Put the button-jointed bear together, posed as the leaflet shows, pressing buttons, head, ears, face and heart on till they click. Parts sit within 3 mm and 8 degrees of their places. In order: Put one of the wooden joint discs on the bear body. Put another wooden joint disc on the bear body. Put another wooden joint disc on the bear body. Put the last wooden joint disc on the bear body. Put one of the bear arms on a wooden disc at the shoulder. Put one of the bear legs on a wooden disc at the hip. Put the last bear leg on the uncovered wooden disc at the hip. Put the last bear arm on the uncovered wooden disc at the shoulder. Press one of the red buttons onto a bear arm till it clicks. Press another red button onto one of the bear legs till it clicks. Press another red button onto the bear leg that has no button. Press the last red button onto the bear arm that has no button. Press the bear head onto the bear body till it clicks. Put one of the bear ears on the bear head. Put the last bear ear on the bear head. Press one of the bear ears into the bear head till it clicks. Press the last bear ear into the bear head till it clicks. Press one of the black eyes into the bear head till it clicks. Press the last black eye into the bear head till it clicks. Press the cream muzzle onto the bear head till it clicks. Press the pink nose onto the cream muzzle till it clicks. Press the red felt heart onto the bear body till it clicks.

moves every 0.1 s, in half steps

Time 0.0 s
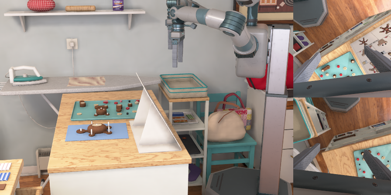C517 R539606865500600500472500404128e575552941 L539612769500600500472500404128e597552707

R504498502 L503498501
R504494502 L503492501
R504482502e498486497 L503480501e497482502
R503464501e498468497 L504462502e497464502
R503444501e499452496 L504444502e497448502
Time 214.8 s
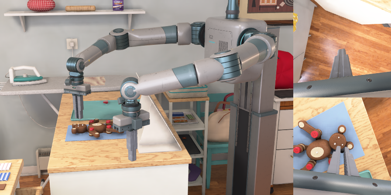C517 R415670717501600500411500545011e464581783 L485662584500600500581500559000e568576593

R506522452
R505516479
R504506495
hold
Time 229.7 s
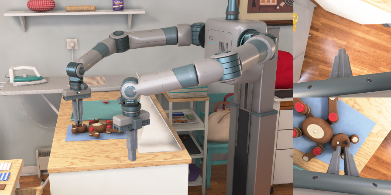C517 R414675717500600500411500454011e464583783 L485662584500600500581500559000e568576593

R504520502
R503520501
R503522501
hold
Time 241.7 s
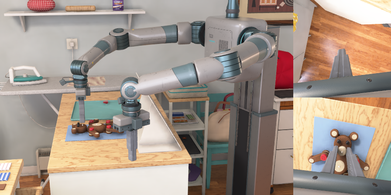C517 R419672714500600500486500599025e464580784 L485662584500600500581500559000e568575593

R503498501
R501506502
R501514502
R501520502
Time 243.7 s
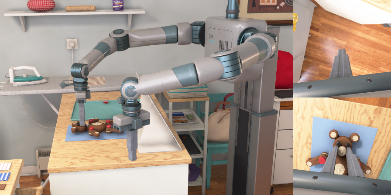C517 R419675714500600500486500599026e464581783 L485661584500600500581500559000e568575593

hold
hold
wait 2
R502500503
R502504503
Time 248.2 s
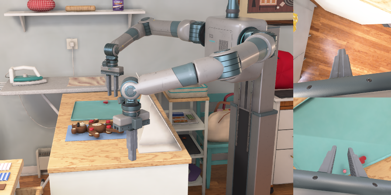C517 R451667810499600500414500550034e503574873 L485661584500600500581500559000e568575593

R547520630502464499500
R545524624500464500500
R537528605500466500500
R528532578500474500500
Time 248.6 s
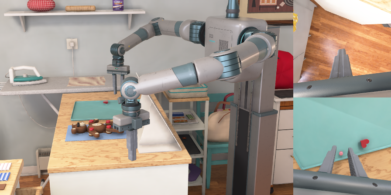C517 R458671831500600499405500531034e520575884 L485661584500600500581500559000e568575593

R517526547502484499500
R510516522502492499500
R504504507
hold
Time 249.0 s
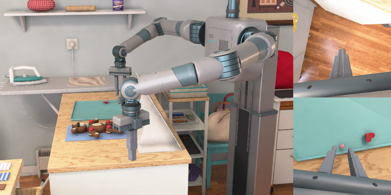C517 R459675837500600500403500524034e523575885 L485662584500600500581500559000e568575593

hold
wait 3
R502498496
hold
hold
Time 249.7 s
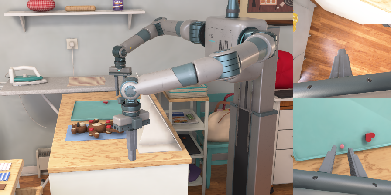C517 R459675837500600500403500524034e522575885 L485661584500600500581500559000e568575593

hold
R503496501500500500492
hold
hold
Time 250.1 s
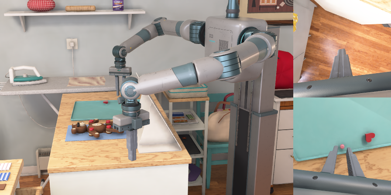C517 R460675837500600500403501524026e522575885 L485661584500600500581500559000e568575593

R502498499
hold
R503502498501502502500
R504506499501504502500
R504512499
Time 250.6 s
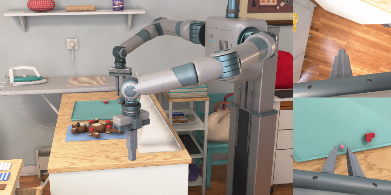C517 R460676837500600500403500525026e522575885 L485661584500600500581500559000e568575593

R503520501
R503530501
R503538501
R502536499
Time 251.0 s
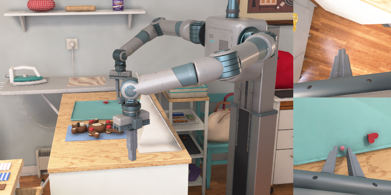C517 R460681837500600500403500526026e521576884 L485661584500600500581500559000e568575593

R502530499
R503518498
hold
hold
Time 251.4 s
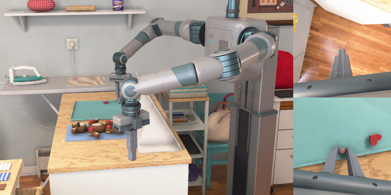C517 R460684837500600500403500526026e519576883 L485661584500600500581500559000e568575593

hold
R503498501500500500474
hold
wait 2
R502494499
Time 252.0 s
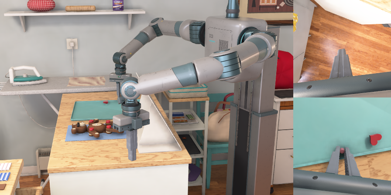C517 R460685837500600500403500526014e519576883 L485661584500600500581500559000e568575593

R502478499
R501462494
R495450475
R487446448
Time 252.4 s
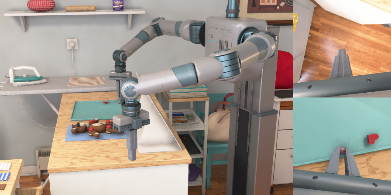C517 R459680836500600500403500526014e520576884 L485661584500600500581500559000e568575593

R474450414
R467456390
R460464373e403492435 Le494504502
R458468367e396488425
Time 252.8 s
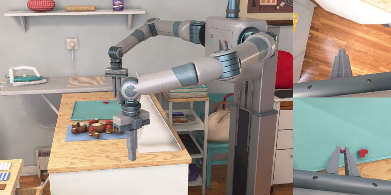C517 R454673820500600500403500526014e509575877 L485662584500600500581500559000e568575593

R457472365498498501500e395482416
R460474365
R460476365
R459478364
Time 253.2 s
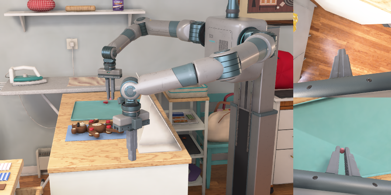C517 R446669797500600500403500525014e493573863 L485662584500600500581500559000e568575593

R458482362
R458484362
R459486364
R459488364e431494376
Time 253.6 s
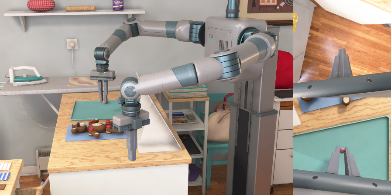C517 R439666774500600500403500525014e479572845 L485662584500600500581500559000e568575593

R459490364498498501500e436492369
R459490364e442494363
R459492364e449502360
R457494365e458512362
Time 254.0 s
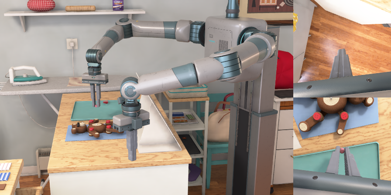C517 R431665751501600500403501524014e469570823 L485662584500600500581500559000e568575593

R457498365e464518358
R458502367499498503500e474520354
R459508368
R463514378
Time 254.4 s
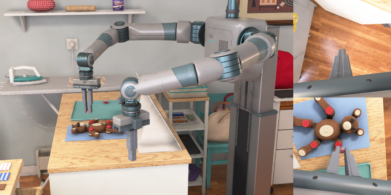C517 R424666728501600500403501524014e464573799 L485662584500600500581500559000e568575593

R472520405
R481522436
R490518468
hold
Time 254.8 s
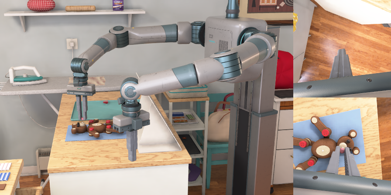C517 R420669714500600500403500524014e464577784 L485662584500600500581500559000e568575593

hold
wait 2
R501498502
hold
hold
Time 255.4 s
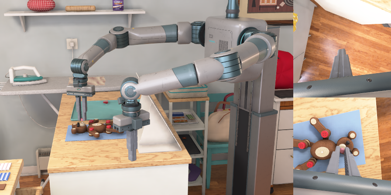C517 R419670714500600500403500524014e464577784 L485662584500600500581500559000e568575593

R501498504
hold
hold
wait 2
R503502501
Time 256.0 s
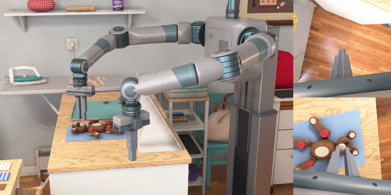C517 R419670714500600500403500524014e464577784 L485662584500600500581500559000e568575593

R503506501
R503510501
R504514502
R504518502
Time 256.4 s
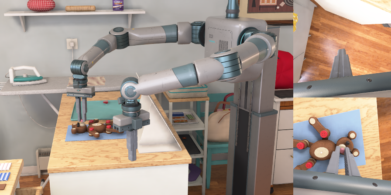C517 R419672714500600500403500524014e464578784 L485662584500600500581500559000e568575593

R502520503
R501520502
R501522502
hold
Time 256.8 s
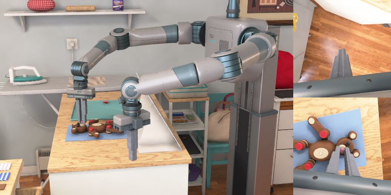C517 R419673714499600500403499524014e464580783 L485661584500600500581500559000e568575593

hold
R501508502
R501496502
R501492502
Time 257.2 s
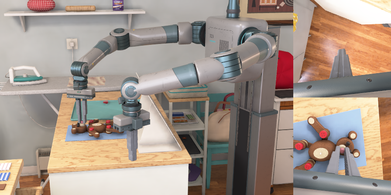C517 R419673714500600500403500523014e464580783 L485662584500600500581500559000e568575593

R501488502
hold
R504488502500500500500
hold
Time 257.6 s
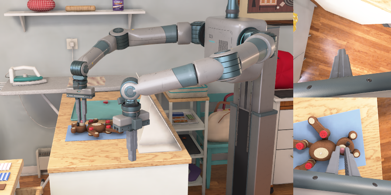C517 R419672714500600500403500524014e464579784 L485662584500600500581500559000e568575593

hold
hold
R503500501
R503504501
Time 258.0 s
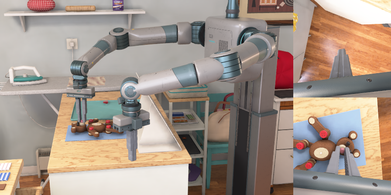C517 R419672714500600500403500523014e464579783 L485662584500600500581500559000e568575593

hold
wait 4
R504498502
hold
hold
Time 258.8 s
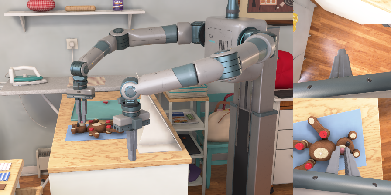C517 R419673714500600500403500523014e464579783 L485662584500600500581500559000e568575593

R504496502
R504496502500500500528
hold
hold
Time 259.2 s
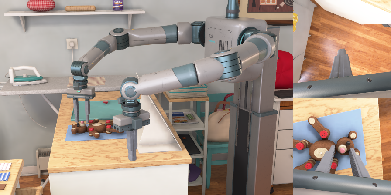C517 R419673714500600500403500523042e464579783 L485662584500600500581500559000e568575593

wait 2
R501488502
R503474505
R505462521500502500500
R510458544500506500500
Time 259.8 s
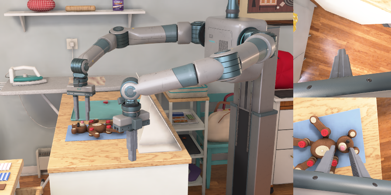C517 R420669716500600500403500524042e464577785 L485662584500600500581500559000e568575593

R514462582500508500500
R519470615500512500500
R524478636499514498500e509478624
R526486642499516498500e519482629
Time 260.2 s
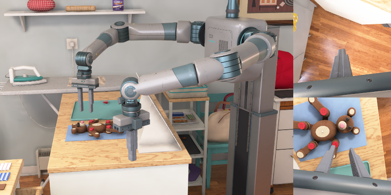C517 R423664734499600500405500531042e464573803 L485662584500600500581500559000e568575593

R525490645499516498500e525484623
R525496645502514499500e532494623
R527496644502514499500e538500621
R527498644502514499500e544500615 Le490498507
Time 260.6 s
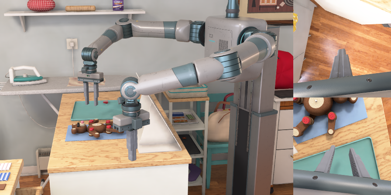C517 R426663758499600500408500539042e470570825 L485661584500600500581500559000e568575593

R527502644502516499500e550502613
R525504645500516500500e553504607 Le493510504
R525506645499516498500e558508603
R526508642499516498500e562508596
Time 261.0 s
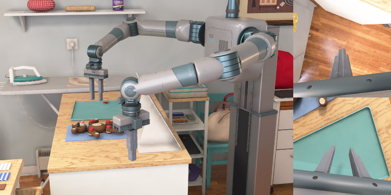C517 R430664783499600499412500547042e479571846 L485662584500600500581500559000e568575593

R526508642502514499500
R526512642502514499500
R526514642502514499500
R526520642500516500500
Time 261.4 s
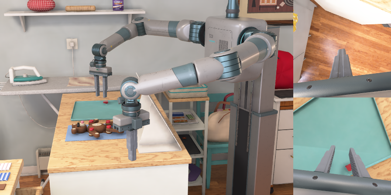C517 R434667807500600499416500554042e492572862 L485661584500600500581500559000e568575593

R525524637500516500500
R524530629500516500500
R519532600502512499500
R513532569503508501500
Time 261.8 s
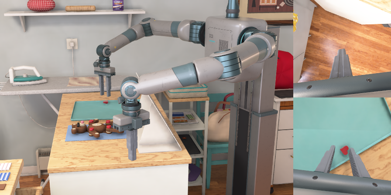C517 R437672827500600499421501561042e503575873 L485661584500600500581500559000e568575593

R509522535
R506512516501502502500
hold
hold
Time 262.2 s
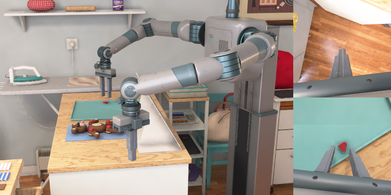C517 R438675830500600500422500562042e505575874 L485662584500600500581500559000e568575593

hold
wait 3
R501496494
hold
hold
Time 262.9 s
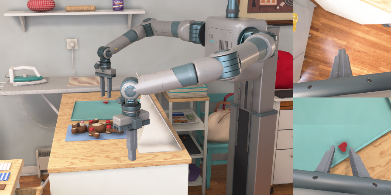C517 R438675830500600500422500562042e505575874 L485661584500600500581500559000e568575593

hold
hold
R502510499
R502522499
R502536499
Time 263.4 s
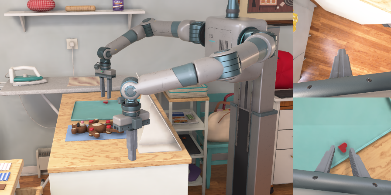C517 R438676830500600500422500562042e504576873 L485661584500600500581500559000e568575593

R502540499
R503536498500500500500
R504528499
R503516501
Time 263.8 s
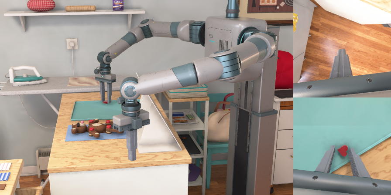C517 R438683830500600500422500562042e502577872 L485662584500600500581500559000e568575593

hold
hold
hold
hold
R503496498500500500497
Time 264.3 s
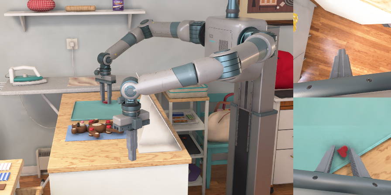C517 R437684830500600500422500562042e502577871 L485661584500600500581500559000e568575593

hold
R503496498500500500497
hold
R503498501500500500497
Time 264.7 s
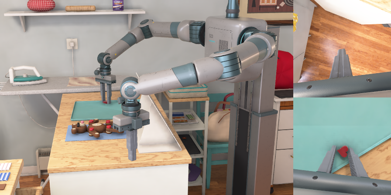C517 R438684830500600500422500562036e502577871 L485661584500600500581500559000e568575593

hold
R503498501500500500497
hold
R502496499500500500497
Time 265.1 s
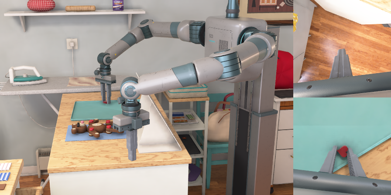C517 R438684830500600500422500562030e502577871 L485661584500600500581500559000e568575593

hold
R502490499500500500497
R503482498
R503468491501498502497
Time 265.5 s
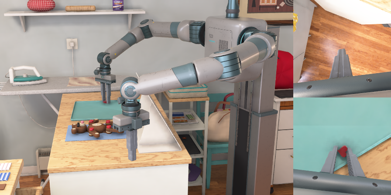C517 R437683830500600500422501562027e502577872 L485662584500600500581500559000e568575593

R503458472501494502500e489484495
R503452443500488500497e481488482
R502450410500480500500e462486468
R501454384500476500497
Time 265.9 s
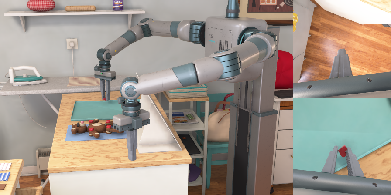C517 R438676822500600500418500558025e500575870 L485661584500600500581500559000e568575593

R500460367500472500500
R501464362500472500497
R502468359500472500500
R503470358500472500497e429488415
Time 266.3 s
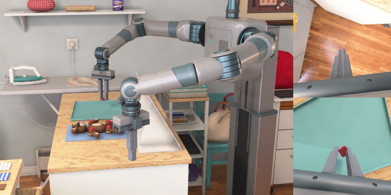C517 R437670799500600500410500544023e490573860 L485662584500600500581500559000e568575593

R502474359500472500500e430488407
R502476359500472500497e430486400
R502480359500472500500e433488393
R502480356498472501500
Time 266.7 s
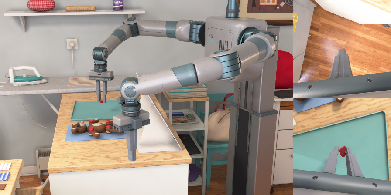C517 R437666776500600500404500528022e479571845 L485662584500600500581500559000e568575593

R502482356498472501497
R502484359498470501500
R502488359500470500500
R502492359500472500500e458498374
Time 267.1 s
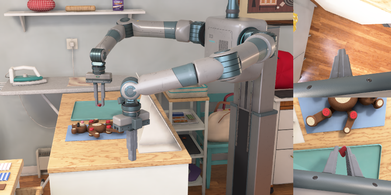C517 R437664752500600500401500512021e470570826 L485662584500600500581500559000e568575593

R502494356500472500500
R503500361498472501500
R503506365498472501500
R503514387498474501500
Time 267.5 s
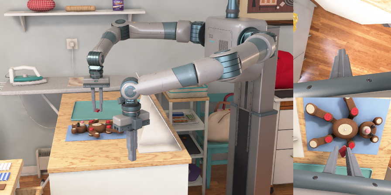C517 R437664728500600500400500495021e465571805 L485662584500600500581500559000e568575593

R502520417498480501500
R501520451498488501500
R502514477498494501500
hold
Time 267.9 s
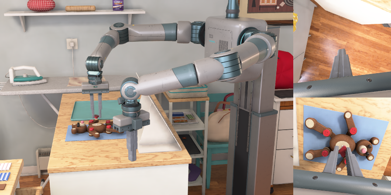C517 R437668716500600500401500486021e464574794 L485662584500600500581500559000e568575593

hold
hold
hold
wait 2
R501498504
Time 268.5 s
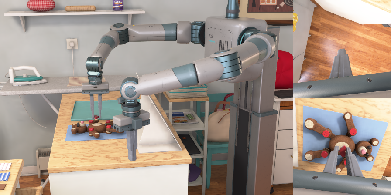C517 R437668716500600500401500486021e464574794 L485662584500600500581500559000e568575593

hold
hold
R502498503
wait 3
R503520501
